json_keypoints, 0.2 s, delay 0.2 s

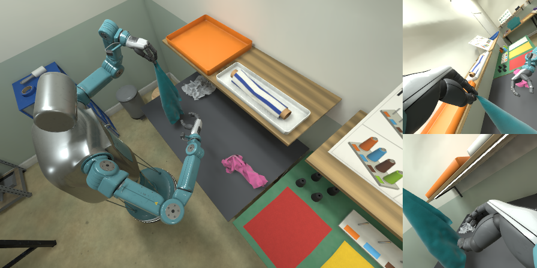R 506 -127 247, -9 97 -22, 100 10 0, 43, tips 15 18 124, 21 76 125, 4 76 125. L 516 70 503, 26 -33 -91, -55 72 -42, 0, tips 14 -45 123, 22 -50 126, 4 -41 122. Base. Camera 307 -707 1073, 21 47 -86, 79 -60 -13
{"right": {"points": [517.7, -244.0, 272.6, 474.8, -130.4, 246.8, 537.8, -124.3, 246.7], "thumb": [15.2, 17.9, 124.1], "index": [20.9, 76.0, 125.0], "middle": [4.1, 76.4, 125.0]}, "left": {"points": [485.4, 110.3, 611.3, 511.0, 77.4, 498.4, 522.0, 63.0, 506.8], "thumb": [14.4, -44.7, 123.4], "index": [22.3, -50.1, 125.6], "middle": [4.0, -41.3, 122.1]}, "base": [0.0, 0.0, 0.000]}

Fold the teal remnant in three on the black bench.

{"right": {"points": [535.8, -233.1, 275.3, 489.8, -120.6, 250.2, 553.1, -112.8, 250.2], "thumb": [15.3, 17.5, 124.2], "index": [20.9, 76.3, 125.0], "middle": [4.1, 76.6, 125.0]}, "left": {"points": [491.3, 114.1, 611.0, 512.2, 77.9, 498.1, 521.4, 62.3, 506.6], "thumb": [18.1, -67.4, 112.4], "index": [18.6, -30.9, 116.6], "middle": [4.8, -38.0, 120.0]}, "base": [0.1, -0.1, 0.000]}
